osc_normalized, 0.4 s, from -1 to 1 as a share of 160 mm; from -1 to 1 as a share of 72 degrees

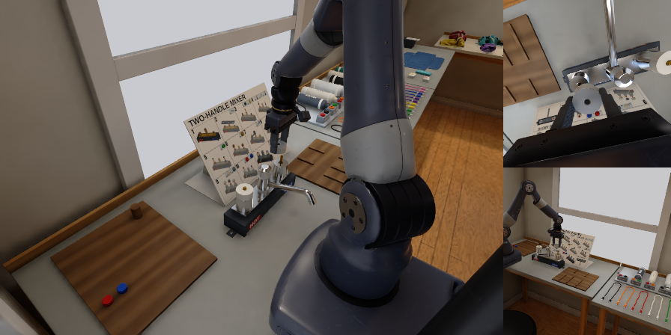R 401 -257 188, 0 1 -100, 0 100 1, 48. Base. Camera 56 388 655, 45 -65 -61, -81 -59 3

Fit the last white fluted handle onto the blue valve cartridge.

[-0.034, -0.118, -0.136, 0.000, 0.000, 0.000, 0.29, 0.000, 0.000, 0.000]
